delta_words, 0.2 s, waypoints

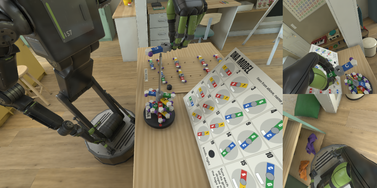R -329 762 420, 54 48 69, 12 77 -63, 96, tips 15 -12 123, 21 106 124, 4 106 125, -13 107 122, -28 104 102. L 81 161 350, -8 100 -3, -33 0 94, 11, tips 15 -34 124, 23 -59 126, 6 -60 125, -11 -43 56, -22 -41 51. Base. Camera 1307, -6 71 70, 100 8 0

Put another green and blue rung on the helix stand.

R right 0 tipaway 0 L left 4 down 2 near 9 cw 1 close 11t502479492i499511496m499510496r500500500l501500500 B500500500
